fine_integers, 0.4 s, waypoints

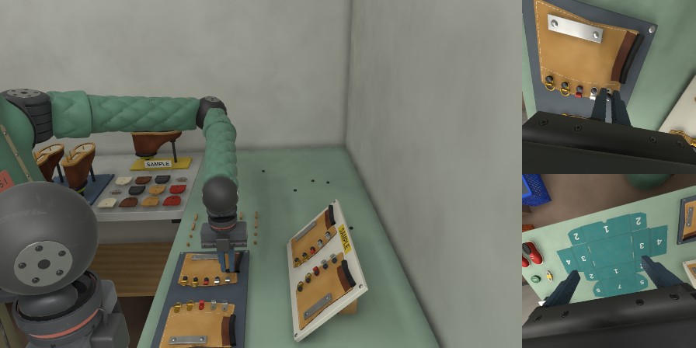R 548 -541 323, 0 0 -100, 0 100 0, 110. L 610 32 50, 0 0 -100, 100 0 0, 10. Base. Camera 734 -809 707, -3 90 -43, 100 1 -4
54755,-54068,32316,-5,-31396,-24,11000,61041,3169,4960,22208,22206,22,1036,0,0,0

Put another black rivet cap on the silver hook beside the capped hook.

54770,-54080,32311,-7,-31384,-24,11000,61041,3119,3393,22197,22198,19,47,0,2,2
